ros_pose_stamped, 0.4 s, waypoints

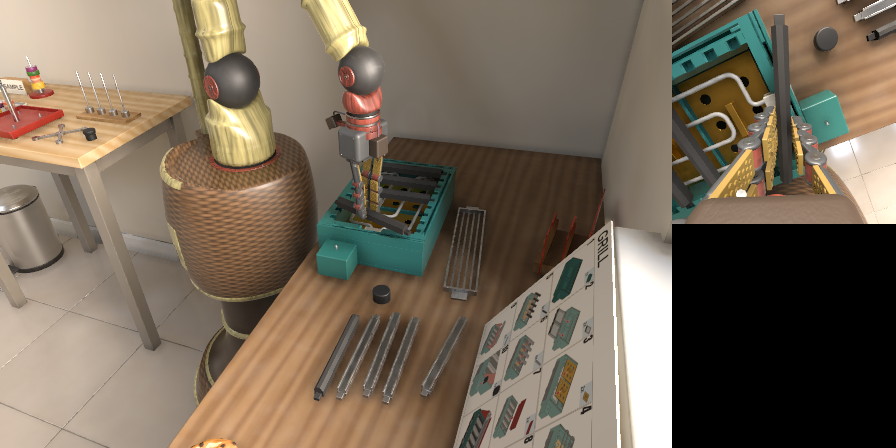R 202 -371 922, 0 0 -100, -90 -43 0, 15. Base. Camera -136 -1169 1458, 27 79 -55, 93 -36 -6
pose: {position: {x: 0.2021, y: -0.3707, z: 0.9222}, orientation: {x: 0.844, y: -0.536, z: -0.001, w: 0.002}}
gripper: {position: 0.0153}
base: {forward: 0.0000, left: 0.0000, turn_left: 0.000}

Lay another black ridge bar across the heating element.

pose: {position: {x: 0.2511, y: -0.3182, z: 0.9229}, orientation: {x: 0.913, y: -0.407, z: 0.002, w: 0.000}}
gripper: {position: 0.0085}
base: {forward: 0.0001, left: -0.0001, turn_left: 0.000}
